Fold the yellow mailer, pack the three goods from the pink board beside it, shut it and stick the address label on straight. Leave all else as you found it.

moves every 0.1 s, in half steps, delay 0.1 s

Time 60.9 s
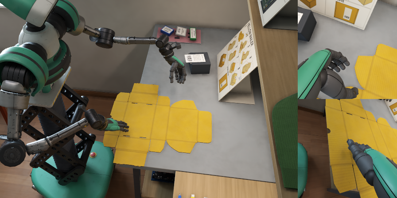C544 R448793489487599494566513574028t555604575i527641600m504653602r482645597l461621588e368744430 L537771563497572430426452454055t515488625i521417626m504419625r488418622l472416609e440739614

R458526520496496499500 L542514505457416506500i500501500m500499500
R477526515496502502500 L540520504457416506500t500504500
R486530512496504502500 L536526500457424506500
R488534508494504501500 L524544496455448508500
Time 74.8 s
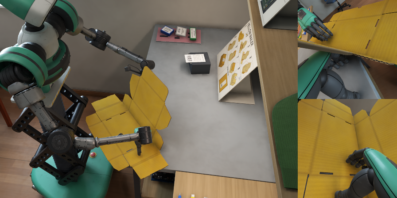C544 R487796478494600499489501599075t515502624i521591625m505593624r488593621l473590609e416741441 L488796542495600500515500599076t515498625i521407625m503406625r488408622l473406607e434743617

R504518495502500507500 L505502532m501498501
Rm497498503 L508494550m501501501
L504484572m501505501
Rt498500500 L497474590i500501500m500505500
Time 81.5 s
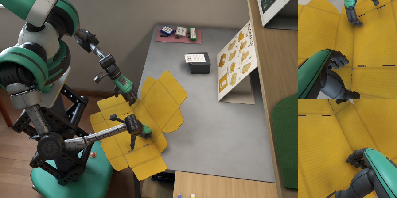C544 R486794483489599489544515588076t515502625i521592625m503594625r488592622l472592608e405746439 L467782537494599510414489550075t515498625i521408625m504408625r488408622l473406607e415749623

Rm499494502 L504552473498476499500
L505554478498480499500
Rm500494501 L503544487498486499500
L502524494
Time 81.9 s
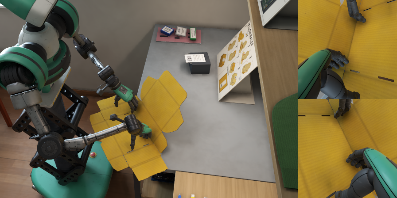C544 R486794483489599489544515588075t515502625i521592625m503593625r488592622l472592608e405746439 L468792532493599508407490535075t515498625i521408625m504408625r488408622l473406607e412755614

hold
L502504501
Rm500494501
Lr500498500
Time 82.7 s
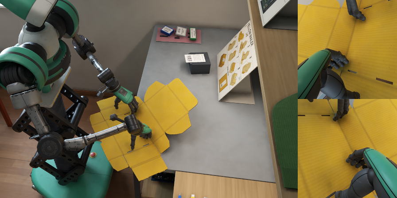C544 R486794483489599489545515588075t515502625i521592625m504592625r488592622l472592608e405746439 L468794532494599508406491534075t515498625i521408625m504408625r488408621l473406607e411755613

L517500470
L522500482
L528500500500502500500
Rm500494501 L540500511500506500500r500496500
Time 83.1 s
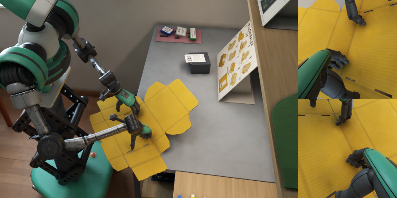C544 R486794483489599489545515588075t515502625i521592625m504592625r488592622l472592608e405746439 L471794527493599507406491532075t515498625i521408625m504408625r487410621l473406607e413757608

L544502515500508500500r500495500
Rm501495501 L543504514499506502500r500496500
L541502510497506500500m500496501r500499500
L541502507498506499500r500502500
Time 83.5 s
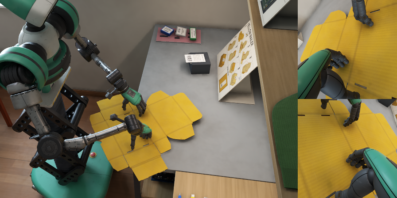C544 R486794483489599489545515588074t515502625i521592625m504591625r488592622l472593608e405746439 L479794530493600507407491536074t515498625i521409625m504410625r487406622l473406607e417755609

L540500504498506499500i500499500
L537500502499506502500m499498500
Rm500496501 L537500499499506502500
L538500497500506500500m499500500
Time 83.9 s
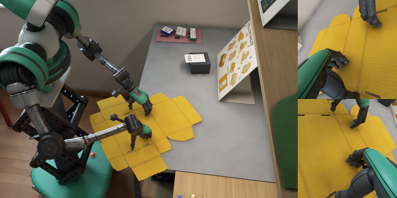C544 R486794483489599489545515588074t515502625i521592625m504591625r488592622l472593608e405746439 L487794530493600506409491540075t515498625i521408625m504407625r487408621l473406607e421754609

L538500497498506499500
Rm500497501 L538500494498506499500m500501500
L538500494498506499500m501500500
L536500493500506500500
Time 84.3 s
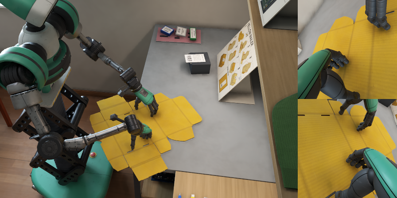C544 R486794483489599489545515588075t515502625i521592625m504591625r488592622l472593608e405746439 L494794530494600506411492544075t515498625i521408625m503408625r487408622l473406607e425753607

L525500494
L511500496499502502500
Rm500498500
hold
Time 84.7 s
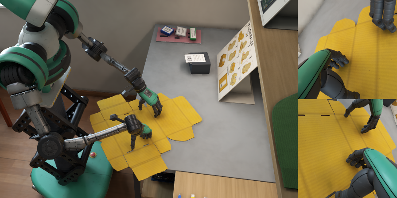C544 R486794483489599489545515588075t515502625i521592625m504591625r488592622l472593608e405746439 L498794529494600506412492547075t515498625i521408625m504408625r487408622l473406607e428752605

hold
Rm500498501
hold
L500502497
Rm500498502
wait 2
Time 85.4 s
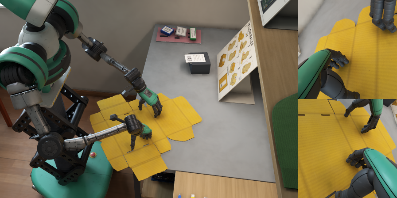C544 R486794482489599489545515588075t515502625i521592625m504592625r488592622l472593608e405746439 L498794529494600505412492547075t515498625i521408625m504408625r487408622l473406607e428752605

hold
L509488528497498510500e509488520
Rm499498501 L515480558495494519500m499501500
L522482582495494519500
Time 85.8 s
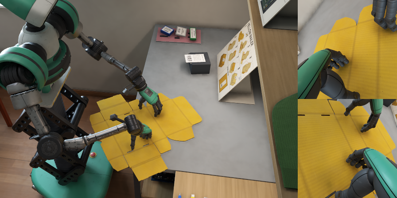C544 R486794482489599489545515588075t515502625i521592625m504592625r488592622l472593608e405746439 L499793532490599504412489546075t515498625i521408625m504408625r487408622l473406607e428751606

Rm499498501 L517496581497494513500
L512504558
R497508495 L506510531m501500500
Rm500499501 L502516510502500501500
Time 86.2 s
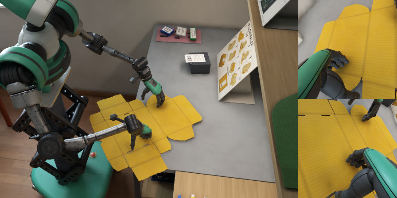C544 R486794483489599489545515588075t515502625i521592625m504591625r488592622l472593608e405746439 L502792545482598502411483543075t515498625i521408625m503409625r487408622l473406607e428748614

Rm500499501 L503518503
R496508502497506503500 L514512498502502501500
R495508509497510503500 L528510500502504501500m500498501
R496508515497514503500m501499501 L537510502502506501500
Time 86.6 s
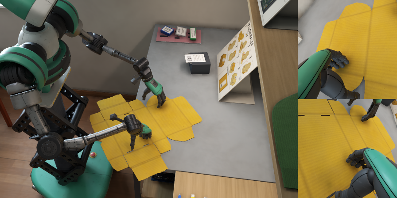C544 R486794483489599489547515587075t515502625i521592625m503591625r488592622l472593608e404746439 L503794546482598503412483544072t515498625i521411626m505412625r487408622l473406607e429748614

R496508517497514503500 L538510500502508501500m499494501
R496508517497516503500m502502501 L538510500502508501500i499496500m499493501
R495508519499516504500m502504501 L540510499500506503500m499492501
R496508517499514504500m502506501 L538510497500506503500i499495500m499491501
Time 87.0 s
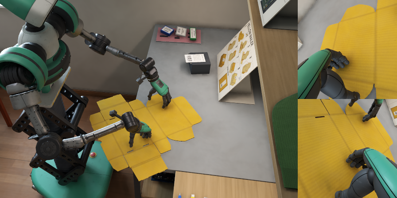C544 R485794486487599489556516581072t515502625i521592625m503586625r488592622l472593608e403748440 L511794546483599503414484549071t515498625i521411626m504412625r487408622l473406607e433746611

R498508519499514504500m502508501 L538510494500506503500i500495499
R498508519499514504500m502509501 L539510493502506501500i500495499m500490501
R499508520500514503500m501511501 L539510493503506503500i500496499
R499508520500514503500m501512501 L539510490503508503500i500499500m500489501
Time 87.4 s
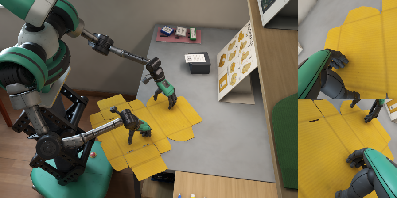C544 R485794489486599491564516575072t515502625i521592625m504586625r488592622l472593608e402749441 L518794544483599504416484552074t515498625i521406625m504412625r487408622l473406607e438744607

R499508520500514503500m501513501 L537510489500508503500i500502501m500488501
R501508518499514504500m501513500 L536510488500508503500
R502508517499514504500m501513500 L534512486500506503500i500502500m500487500
R502508517499514504500m501514500 L534512484502506501500
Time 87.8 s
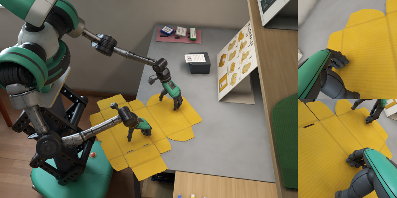C544 R485794492485599492571516569074t515502625i521592625m505589625r488592622l472593608e401750443 L525793542483598505419483557074t515498625i521408626m504411625r487408622l473406607e444741601

R502508517500514503500m500513501 L535512482500508503500m500487500
R502508517500514503500 L533512481500508503500
R502510517499514504500 L531512481500508503500
R501510511499510504500 L518512487m500489501
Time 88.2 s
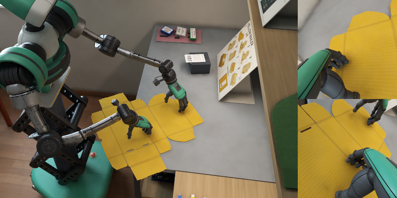C544 R485794495485599494578516561076t515502625i521592625m504594625r488592622l472593608e401752445 L532794539484599506422484560075t515498625i521408625m504407624r487408622l473406607e449737594

Lm500489501
Rm501508500 Lm500489501
hold
hold
R493498499499498504500m502507501 Lt500496500i500506500m500502501r500506500l500505502
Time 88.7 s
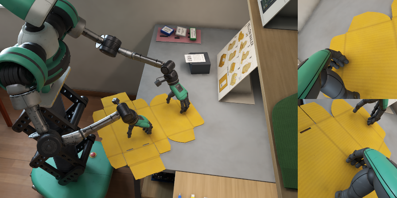C544 R485794496484599495580516558076t515502625i521592625m503594625r488592622l472593608e401752446 L533794538484599506423484561075t515498625i521408625m504408625r487408622l473406607e451736592

R485488490499494504500 Lt500490500i500510500m500505501r500511500l500510502
R487490462499470504500m502504501 Li500505500m500505501r500505500l500507502
R495498439500450503500m500495500 L496506502t500497500i500505500m500505501r500505500l500504500
R500510449500460500500m499492499 L481476508503496503500t500497500m500505501l500501499
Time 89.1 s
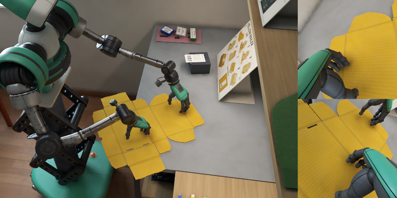C544 R483793491484598492571518568079t515502625i521592625m505600626r488592622l472593608e400751443 L534794537484599505423485562060t515489625i521416625m504412625r487416622l473414610e451736591

R500518477500482500500 L467444515501490498500t500498500m500505500
R498514499m499496500 L457418519498486496500t500500499m500500499
L448416523496480499500t500495500i500504500m500501500
Rm499497501 L437414527487468507500t500499500i501500500m500502500
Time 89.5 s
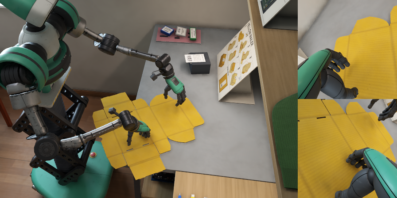C544 R484794487486599490561516577076t515502625i521592625m504593624r488592622l472593608e401748439 L527782540486599504418486556056t515488624i521419625m504416625r487418622l473416609e447738599

L428412532480454515500t500495500i500502500
L420414539471442523500t500502500i500498500
L418422545466436526500
Rm500497502 L422438553466434524500e435520553
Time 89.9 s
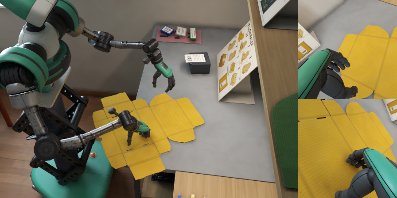C544 R484794487486599491561516577075t515502625i521592625m504593624r488592622l472593608e400748439 L512765547478596482406483529052t515486624i521420625m504418625r487418622l473416609e439742611

R497510497 L426454556470434522500
L433466561471434520500
L439472564471434520500
L451480561472434519500
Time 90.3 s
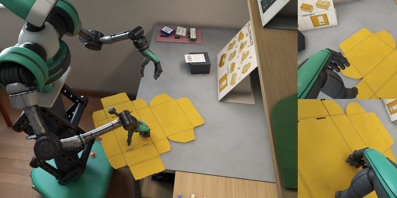C544 R484794487487599491561516577075t515502625i521592625m504591625r488592622l472593608e400748439 L498756558480585452405472489054t515487624i521419625m504418625r487418622l473416609e424746621

Rm500499501 L463490555472434519500
L476510545472436519500
L486530537472436519500
L493554531472434519500
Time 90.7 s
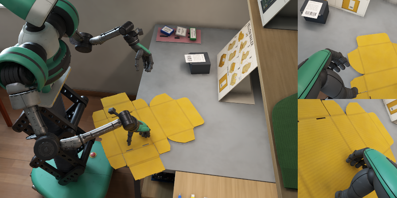C544 R484794487487599491561516577074t515502625i521592625m504591625r488592622l472593608e400748439 L492755567497572431422455457054t515488624i521419625m504418625r487418622l473416609e409751623

Rm500500501 L497564523476438517500
L500548513484458510500
hold
L502502501
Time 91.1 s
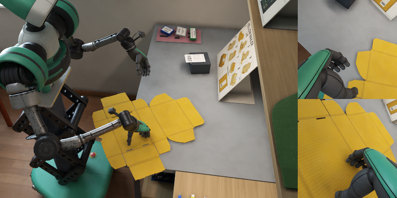C544 R484794487487599491561516577074t515502625i521592625m504591625r488592622l472593608e400748439 L493764571517562423446441441054t515488624i521419625m504418625r487418622l473416609e397756616

Rm500501501
hold
R495498496 L493502489508512499500t500506500i500494500m500495500r500494500l500495500
R497474497 L480504474524534496500t500511500i500489500m500489500r500489500l500491499
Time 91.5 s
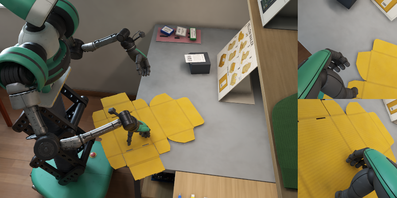C544 R484794487487599490561516577074t515502625i521592625m504591625r488592622l472593608e400748439 L492764571516562423446441440054t515488624i521419625m504418625r487418622l473415609e396756615

R507452495499504504500m500501501 L472506462536550493500t500512500i500488500m500488500r500488500l500491498
R523436490500510503500m500500499 L470508461542554490500i500493500
R550434479499522504500 L476510463542554490500l500498499
R586430464498536506500 L484510466542554493500l499497499
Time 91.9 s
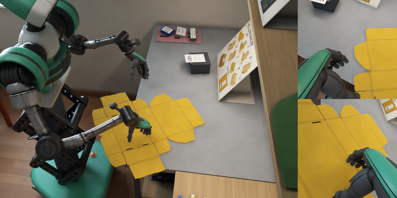C544 R486785485484598491565518574075t515502625i521592625m504592626r488592622l472593608e403747438 L486767565498579439424459449079t515500625i521406626m504406625r487405622l473408608e400753621

R587444465498536506500 L494512469541554494500
R550470479 L504520473539552493500
R512494494 L509530476540552491500
R498500499 L510542478540554491500
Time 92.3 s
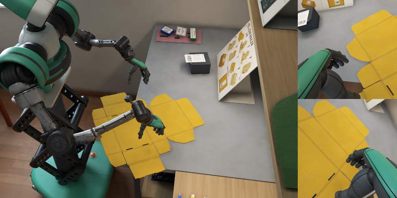C544 R499776480479597493576521561075t515502625i521592625m504592625r488592622l472593608e415742441 L485771560485593468407475472080t515501624i521406626m504406625r487405622l472404607e410749625

L510556478540554491500
L513568480540554491500
L511558483531544494500
L506530492515524497500
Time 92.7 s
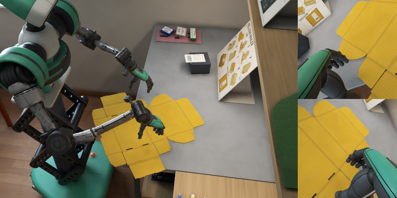C544 R499776479479598493576521561075t515502625i521592625m504592625r488592622l472593608e414742441 L487783557485599502401485503080t515501624i521406626m504406625r487405622l472404607e418747625

L500508497504506498500
hold
L498498499
hold
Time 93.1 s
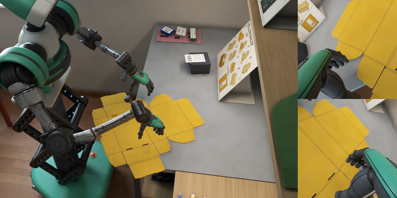C544 R499776480479598493576521561075t515502625i521592625m504592625r488592622l472593608e414742441 L487785557486599507401486509080t515501624i521406626m504406625r487405622l472404607e419747624

hold
hold
R497500500 L500498500
hold
hold
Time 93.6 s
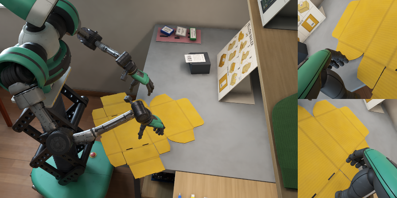C544 R499776480479598493576521561075t515502625i521592625m504592625r488592622l472593608e414742441 L488785556486599506401486508080t515501624i521406626m504406625r487405622l472404607e419747624

hold
hold
Rt517508501i501509498m500504501r500501500
Rt545534494i502523493m500517500r499510499l499504499
Rt556559477i504539482m500539494r498524496l496509496
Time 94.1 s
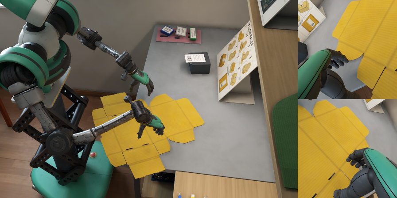C544 R499776480479598493576521561075t525506626i522597624m504595626r488593622l472593608e414742441 L488785556486599506401486508080t515501624i521406626m504406625r487405622l472404607e419747624

Rt536576459i504538477m500547484r496540485l492520488
Rt498571455i503523484m500540478r496536482l490524482
Rt483545470i502510492
Rt483522485i501506494m501510490r499510491
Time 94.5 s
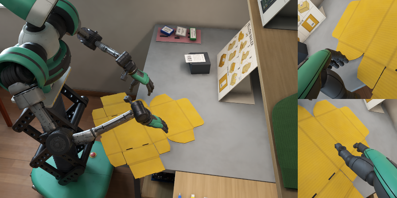C544 R499776480479598493576521561037t569591582i526638602m504647608r483636606l463616593e414742441 L488785556486599506401486508080t515501624i521406626m504406625r487405622l472404607e419747624

Rt492506496r499507493
R504504495499502502500t496503499l499501499 L500502500
R524534470499514507500t498500502 L500510500
R541566446501524511500 L500520500
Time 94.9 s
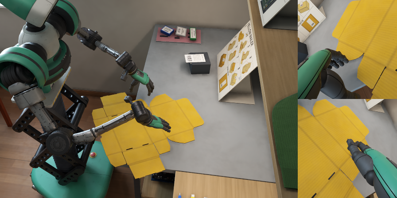C544 R499777479478597493577522560029t556604574i527643597m505653602r482644598l461621588e414742441 L488785556486599506401486508080t515501624i521406626m504406625r487405622l472404607e419747624

R537576450501522508500t499500500l500500499 L500526500
R521566471499514504500 L500526500
R508554491 L499526502
R501544498l499503496 L499526502
